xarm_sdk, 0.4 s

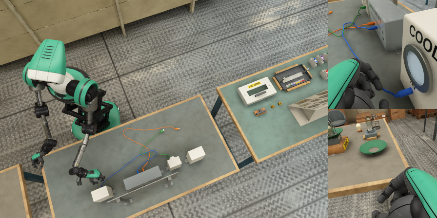R 596 56 167, 67 23 -71, 35 -94 3, 6, tips 15 32 125, 16 62 125, 6 44 74, -10 40 66, -21 39 59. L 528 471 55, 35 37 -86, 71 -70 -1, 7, tips 17 -31 106, 18 -63 108, 7 -44 74, -10 -41 66, -21 -39 59. Base. Camera 509 984 1948, -34 -14 -93, -37 93 -1
right.set_servo_cartesian([595.5, 56.3, 167.1, 177.3, -45.1, 22.5])
right.set_gripper_position(51)
right.move_thumb(15.4, 32.0, 124.5)
right.move_index(15.5, 61.8, 125.2)
right.move_middle(6.5, 43.6, 73.9)
right.move_ring(-9.6, 40.2, 66.1)
right.move_little(-21.2, 39.4, 59.4)
left.set_servo_cartesian([528.2, 471.2, 54.6, -179.3, -30.5, 44.9])
left.set_gripper_position(66)
left.move_thumb(17.4, -31.0, 106.4)
left.move_index(17.7, -63.4, 107.5)
left.move_middle(6.7, -43.5, 73.8)
left.move_ring(-10.0, -40.5, 65.9)
left.move_little(-21.1, -39.4, 59.1)
base.move(0.0, 0.0, 0.0)

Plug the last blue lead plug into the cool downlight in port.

right.set_servo_cartesian([595.6, 56.4, 167.0, 177.3, -45.1, 22.5])
right.set_gripper_position(50)
right.move_thumb(15.3, 32.0, 124.5)
right.move_index(15.4, 61.7, 125.2)
right.move_middle(6.4, 43.6, 73.2)
right.move_ring(-9.6, 40.2, 66.2)
right.move_little(-20.9, 39.4, 59.4)
left.set_servo_cartesian([545.5, 488.8, 30.2, -179.3, -32.6, 43.5])
left.set_gripper_position(69)
left.move_thumb(16.8, -31.3, 106.6)
left.move_index(17.4, -63.3, 107.8)
left.move_middle(6.6, -44.0, 73.5)
left.move_ring(-10.1, -40.8, 66.0)
left.move_little(-20.9, -39.4, 59.1)
base.move(0.1, 0.1, 0.0)
